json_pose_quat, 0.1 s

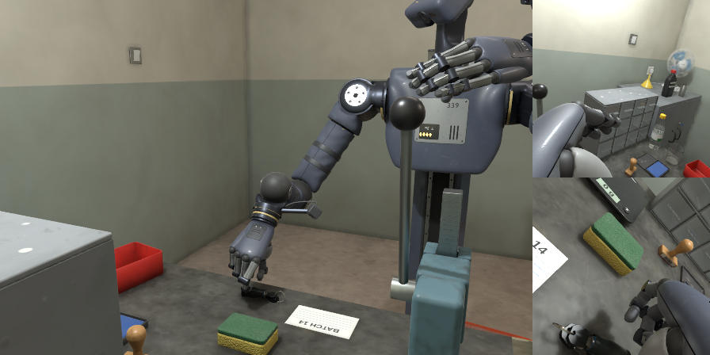R 577 -313 29, 2 -13 -99, 100 4 1, 26, tips 16 18 106, 17 75 107, 6 44 74, -10 40 66, -22 39 59. L 607 22 451, -11 -81 -57, -90 33 -29, 96, tips 15 12 123, 21 -106 124, 4 -106 125, -13 -107 122, -28 -104 102. Camera 1345 93 473, -88 -43 -23, -44 90 -1
{"right": {"position": [0.577, -0.313, 0.029], "rotation": [0.052, 0.690, 0.721, -0.039], "gripper": 0.026, "thumb": [0.016, 0.018, 0.106], "index": [0.017, 0.075, 0.107], "middle": [0.006, 0.044, 0.074], "ring": [-0.010, 0.040, 0.066], "little": [-0.022, 0.039, 0.059]}, "left": {"position": [0.607, 0.022, 0.451], "rotation": [0.288, 0.452, -0.763, 0.362], "gripper": 0.096, "thumb": [0.015, 0.012, 0.123], "index": [0.021, -0.106, 0.124], "middle": [0.004, -0.106, 0.125], "ring": [-0.013, -0.107, 0.122], "little": [-0.028, -0.104, 0.102]}}

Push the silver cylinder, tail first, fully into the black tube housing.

{"right": {"position": [0.576, -0.306, 0.030], "rotation": [0.103, 0.687, 0.713, -0.093], "thumb": [0.016, 0.018, 0.107], "little": [-0.021, 0.039, 0.060]}}
